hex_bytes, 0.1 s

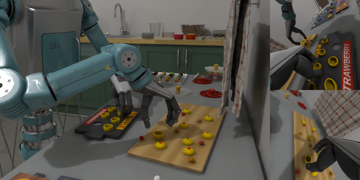R 66 284 660, 0 100 0, 94 0 34, 51, tips 15 14 124, 21 80 125, 4 80 125. L -51 315 832, 0 100 0, -50 0 87, 23, tips 15 -26 124, 21 -63 126, 4 -65 125. Base. Camera 346, 0 27 96, 100 1 0

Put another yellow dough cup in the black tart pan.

800800800800800800780800800800800800800800800800800800800800800800EA2800800800800800800800800800800800800
